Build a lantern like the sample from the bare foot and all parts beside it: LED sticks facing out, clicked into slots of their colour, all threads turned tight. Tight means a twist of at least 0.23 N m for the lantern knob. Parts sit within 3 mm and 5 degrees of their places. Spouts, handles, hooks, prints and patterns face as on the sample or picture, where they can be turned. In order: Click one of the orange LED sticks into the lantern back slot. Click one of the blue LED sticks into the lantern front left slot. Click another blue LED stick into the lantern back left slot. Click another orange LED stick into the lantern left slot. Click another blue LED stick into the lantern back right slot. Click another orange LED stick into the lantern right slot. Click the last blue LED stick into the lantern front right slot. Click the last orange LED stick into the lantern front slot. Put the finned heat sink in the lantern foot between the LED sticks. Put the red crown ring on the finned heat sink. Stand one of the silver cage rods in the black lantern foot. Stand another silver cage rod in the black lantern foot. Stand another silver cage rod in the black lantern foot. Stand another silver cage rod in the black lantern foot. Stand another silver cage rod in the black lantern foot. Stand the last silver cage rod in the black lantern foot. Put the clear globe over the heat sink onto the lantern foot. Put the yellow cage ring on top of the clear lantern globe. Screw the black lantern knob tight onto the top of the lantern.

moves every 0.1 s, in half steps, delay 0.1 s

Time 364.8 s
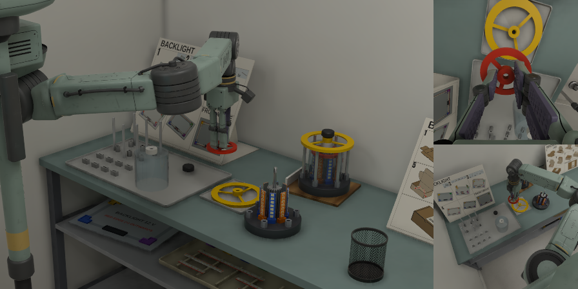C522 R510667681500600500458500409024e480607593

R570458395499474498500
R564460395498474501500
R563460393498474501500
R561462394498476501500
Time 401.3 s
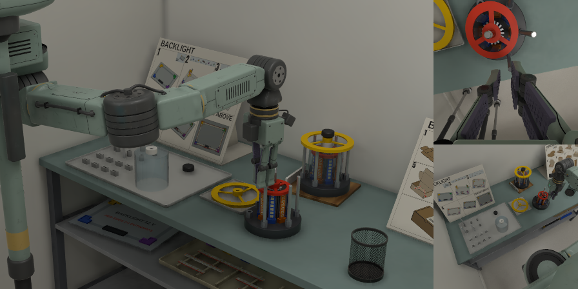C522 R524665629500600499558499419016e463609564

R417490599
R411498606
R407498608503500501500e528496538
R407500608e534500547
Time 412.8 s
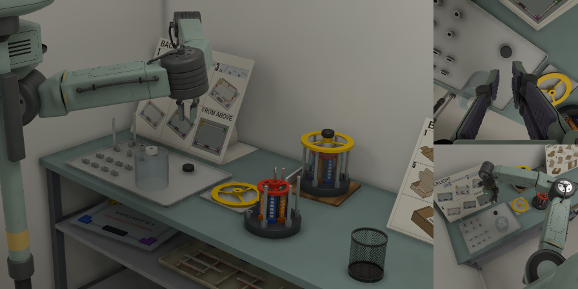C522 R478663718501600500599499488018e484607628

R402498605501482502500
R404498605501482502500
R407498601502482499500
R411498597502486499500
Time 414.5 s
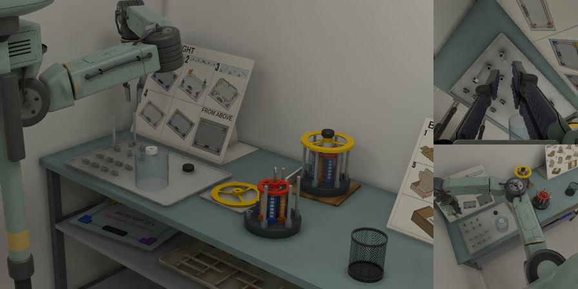C522 R441667758500600500600500506019e469609673

R500560500
R500548500
R500532500
R499522498
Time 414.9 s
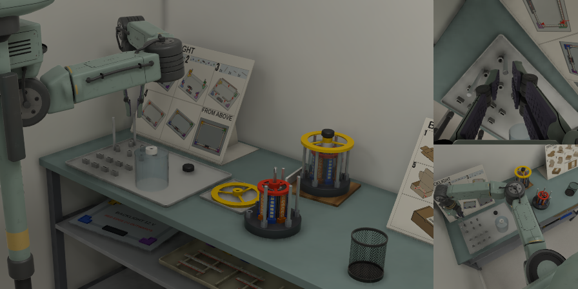C522 R441678758500600500600500506018e470615673

hold
R500502500
hold
R500500500500498500481
hold
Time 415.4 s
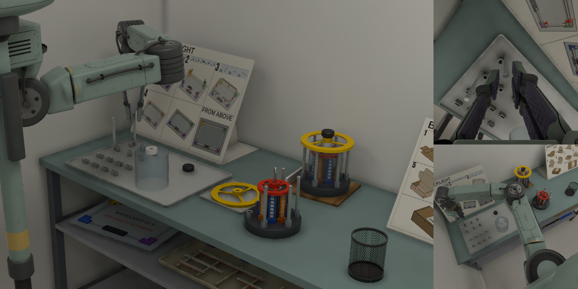C522 R441679758500600500600500506018e470615673

hold
hold
hold
hold
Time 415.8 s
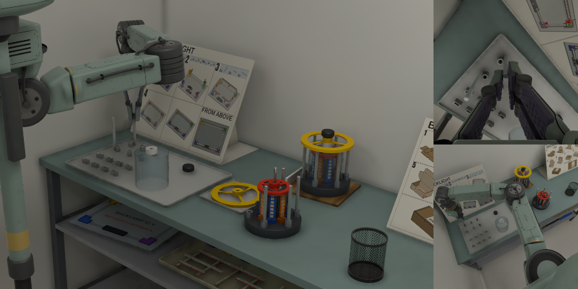C522 R441679758500600500600500507007e470615673

hold
hold
hold
hold
R500486500
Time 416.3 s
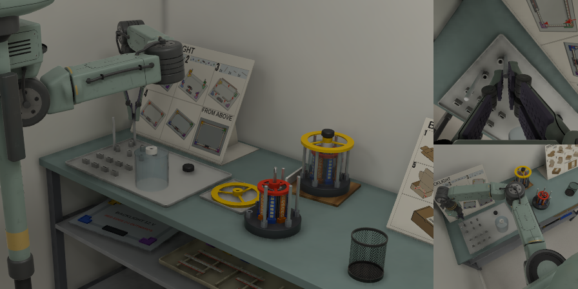C522 R441679758500600500600500507006e470615673

R502472499
R511450485
R523440465
R545448435500494500500
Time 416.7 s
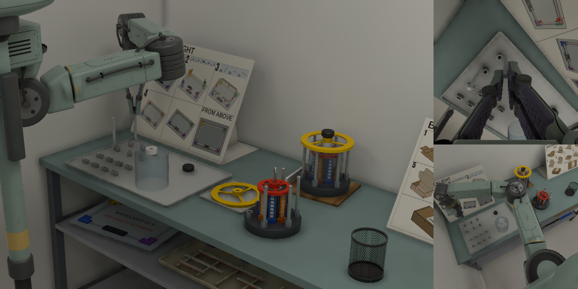C522 R443670755500600500600500507006e472611669

R563466409500488500500
R573480392498482501500
R575484389498478501500
R575484389498476501500
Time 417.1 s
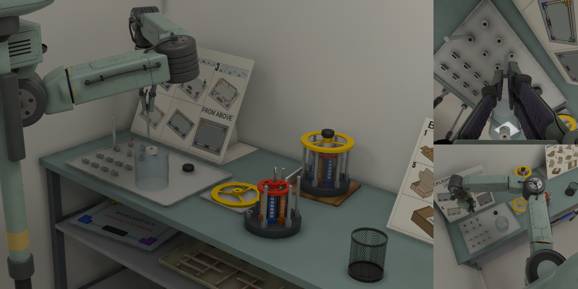C522 R459664732500600501598500520006e481608647

R575484389498476501500e525506383
R575484391498474501500
R576484388497474499500
R575484389497476499500
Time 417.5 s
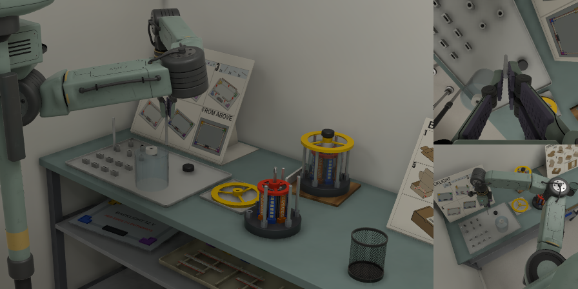C522 R474661710500600501593499537006e485609623

R575484389498476501500
R575484391498476501500
R576484388498474501500
R573484392498476501500
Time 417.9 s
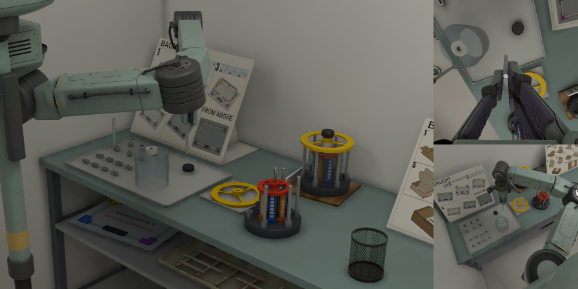C522 R487658690500600501586500551006e482609600

R575484391497476499500e469490411
R575484391499476498500e462474414
R573482392500474500500
R575482389498474501500
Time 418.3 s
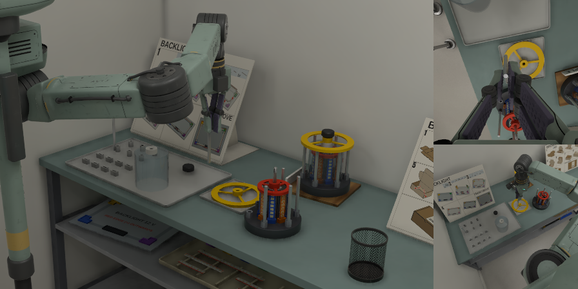C522 R502654667500600501576500565006e475607582

R573484392498476501500e464488441
R570486395497480499500e462474448
R565484403499484498500e469480460
R556486418499490498500e478492470
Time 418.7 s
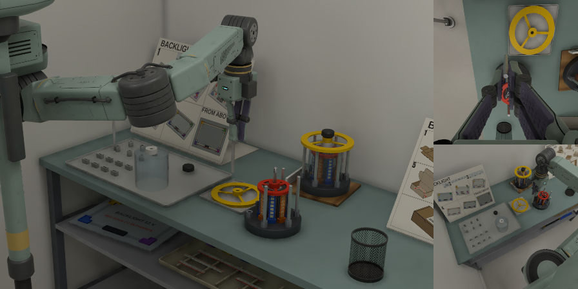C522 R517651646500600500566500576006e468604571

R545490435500494500500
R530494456
R521496470
R509498486
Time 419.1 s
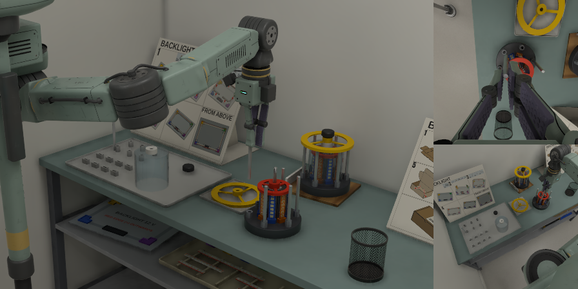C522 R524649636500600501564500577006e465604568

hold
R500500500499500498500
hold
R500502500
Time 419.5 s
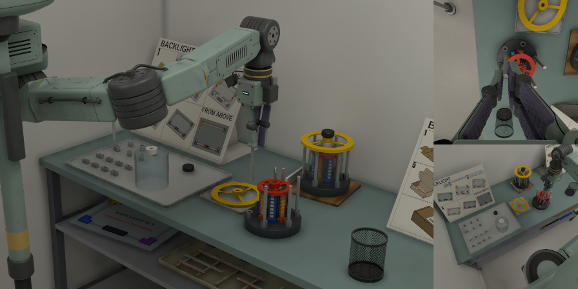C522 R524649635500600500564500577006e465604568

R499510503
R496522501
R498540501498500501500
R500554500
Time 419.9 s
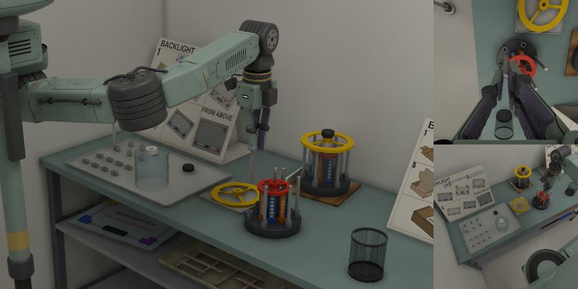C522 R524654635500600500564500577006e465606568

R501562502
R500564500
R500554500
R500542500
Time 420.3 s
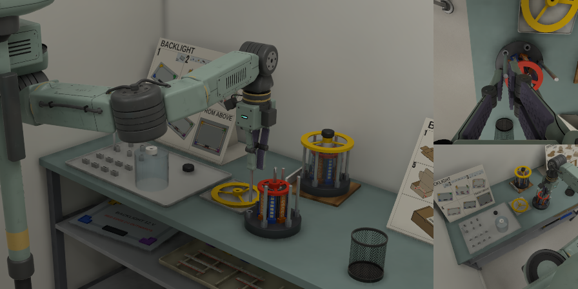C522 R524667635500600499564501577006e466612567

R500530500
R500524500
R500520500
R500520500
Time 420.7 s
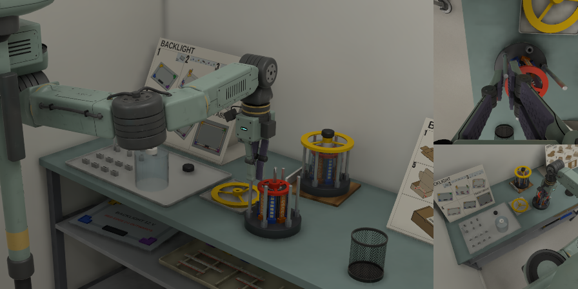C522 R524672635500600499564501577006e466615566

R500514500
R500508500
R500504500
hold
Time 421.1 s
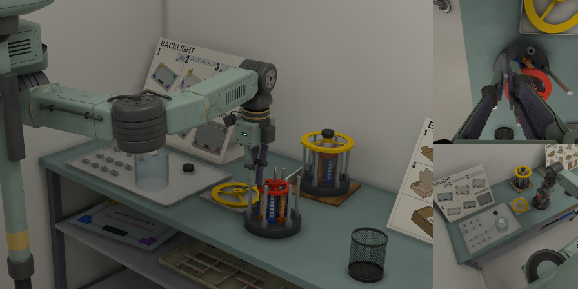C522 R524674635500600499564500577006e466615566

hold
R500502500500500500510
R500502500500500500509
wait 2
R500492500
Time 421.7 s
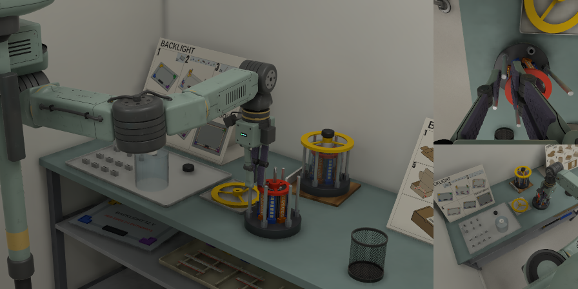C522 R524674635500600499564500577015e466616566

R500478500
R490462513
R474448532
R449454561
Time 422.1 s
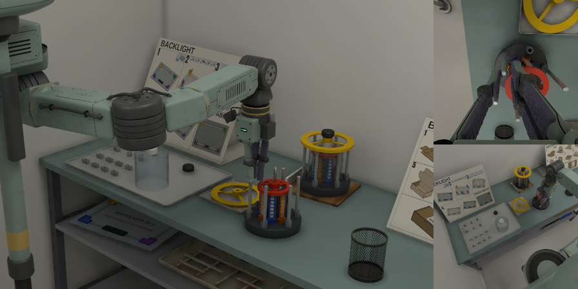C522 R522667638500600500564500577015e466612567

R427472587
R412490604500498500500
R411498606
R410500609503498501500
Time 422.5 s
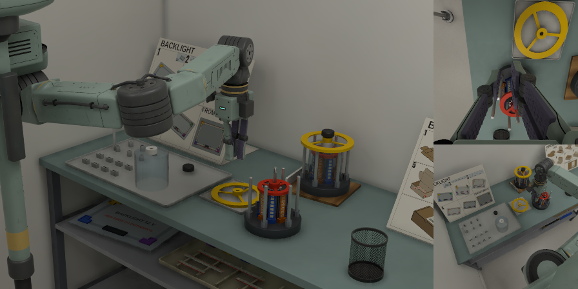C522 R505663657501600499563500578016e471608574

R408500609
R406500610501498502503
R407498608
R411498606501498502500
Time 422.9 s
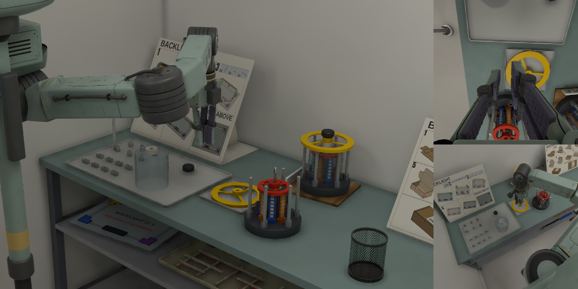C522 R489663677501600499562500578018e478606590

R411498606
R410500609502498499500
R410500609502496499500
R409498607
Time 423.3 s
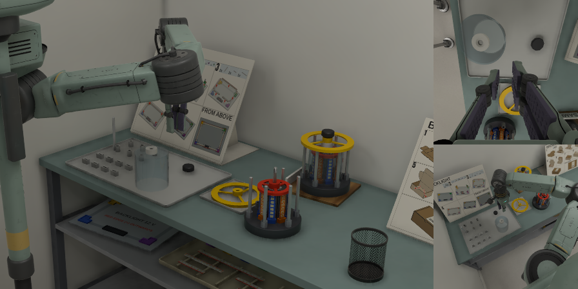C522 R468663702501600499561500579018e483603613

R409498607
R408498609
R410500609503498501500e482504630
R412498604
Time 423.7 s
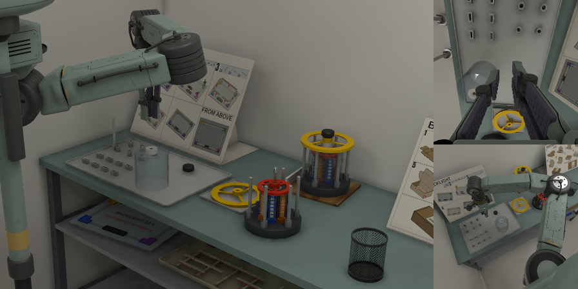C522 R451663721501600499560500580018e481601640

R415498600
R424498592500498500500
R436500577
R452500558
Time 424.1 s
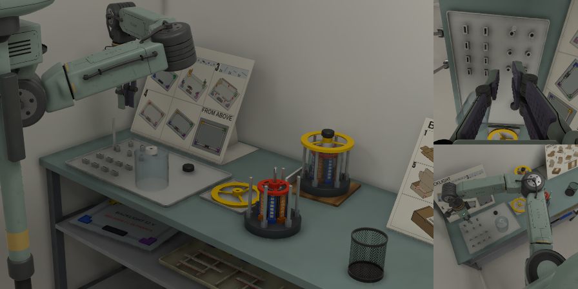C522 R433662743500600499559501581018e473601663

R470500538
R485500523
R495500509503500501500
hold
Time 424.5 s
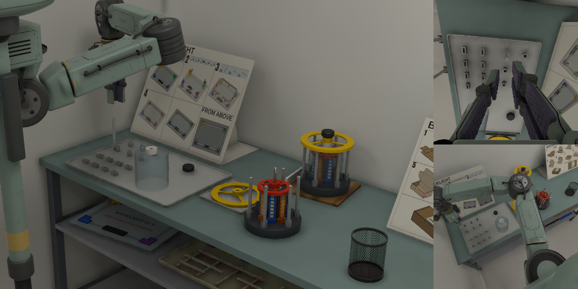C522 R428662748500600499559501581019e470602669

hold
hold
R501512502
R501528502
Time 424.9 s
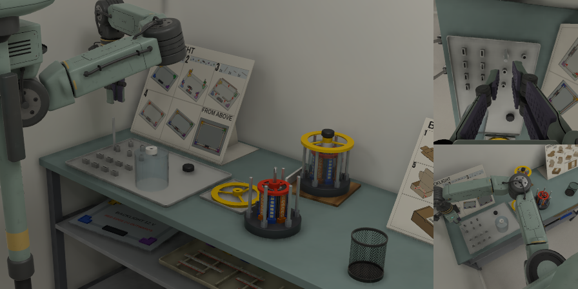C522 R428662748500600500559500581019e471602668

R500550500
R500562500
R502558499
R500548500
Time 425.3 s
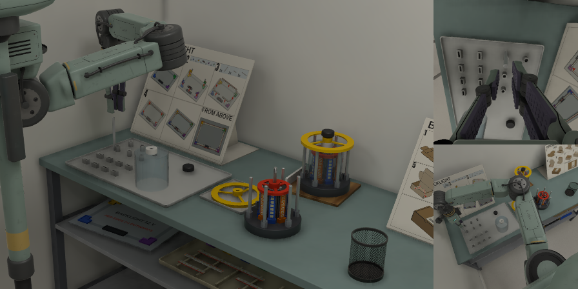C522 R428673748500600500559500581018e471607669

R500532500
R500520500
R500510500
hold
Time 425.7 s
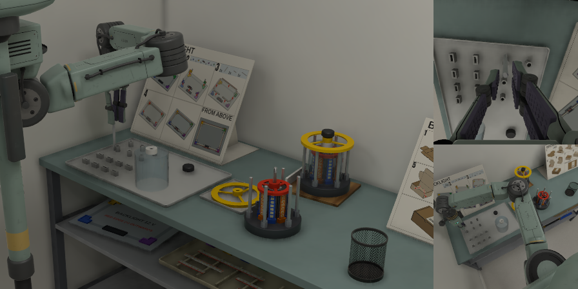C522 R428679748500600500559500581018e472610669

hold
R500498500500500500481
hold
hold
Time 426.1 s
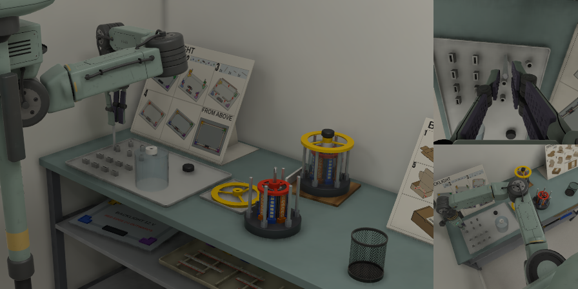C522 R428679748500600500559500581008e472610669

hold
hold
hold
hold
